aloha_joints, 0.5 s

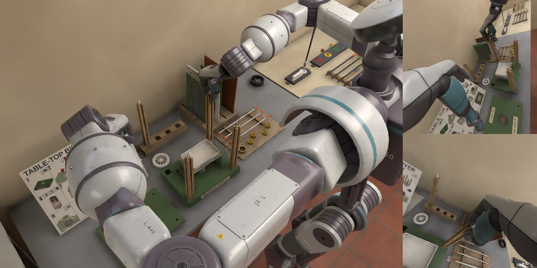R joints 92 24 -93 121 46 -97 102, 547 80 319, -1 -1 -100, 100 -9 -1, 7, tips 21 39 153, 24 76 155, 9 56 79. L joints 56 105 -52 115 121 -53 -41, 458 519 427, 0 0 -100, -71 71 0, 119, tips 22 14 152, 30 -130 154, 6 -130 154. Torso joints 562. Base. Camera -192 769 1241, 50 -43 -75, -66 -75 0
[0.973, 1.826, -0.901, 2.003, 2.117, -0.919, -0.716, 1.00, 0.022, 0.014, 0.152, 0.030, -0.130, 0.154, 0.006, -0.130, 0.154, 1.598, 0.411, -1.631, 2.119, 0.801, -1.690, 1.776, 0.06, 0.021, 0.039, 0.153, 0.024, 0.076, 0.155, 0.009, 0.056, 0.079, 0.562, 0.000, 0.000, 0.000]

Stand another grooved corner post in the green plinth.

[0.973, 1.826, -0.901, 2.004, 2.117, -0.919, -0.715, 1.00, 0.022, 0.014, 0.152, 0.030, -0.130, 0.154, 0.006, -0.130, 0.154, 1.585, 0.421, -1.644, 2.126, 0.769, -1.681, 1.782, 0.00, 0.024, 0.058, 0.148, 0.027, 0.058, 0.149, 0.009, 0.056, 0.079, 0.562, 0.000, 0.000, 0.000]
